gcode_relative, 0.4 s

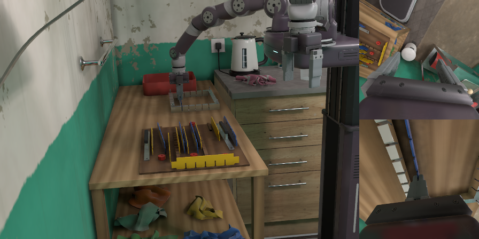R 462 -534 44, 1 0 -100, -100 0 -1, 2. L 186 433 318, -1 0 -100, -35 94 0, 94. Base. Camera 560 1507 571, -4 -95 -30, -100 6 -6

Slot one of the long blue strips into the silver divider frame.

T1 G91 G1 X-0.3 Y0.2 Z-0.4 A0.0 B0.0 C0.0 S12.3
